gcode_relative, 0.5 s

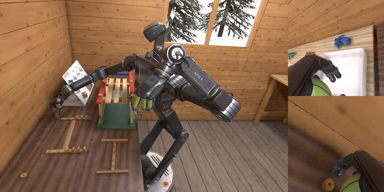R 603 -404 37, -1 -1 -100, 81 -58 0, 36, tips 15 21 125, 24 72 126, 6 73 126, -10 40 66, -22 39 60. L 364 401 480, 1 1 -100, -99 -17 -1, 33, tips 16 -23 124, 24 -71 126, 7 -71 125, -10 -40 66, -21 -39 60. Base. Camera 660 840 831, -49 -73 -48, -85 52 7

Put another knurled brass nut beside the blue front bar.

T1 G91 G1 X-0.6 Y0.1 Z-15.5 A0.0 B0.0 C0.0 S35.9
T2 G91 G1 X0.0 Y0.0 Z0.0 A0.0 B0.0 C0.0 S32.7
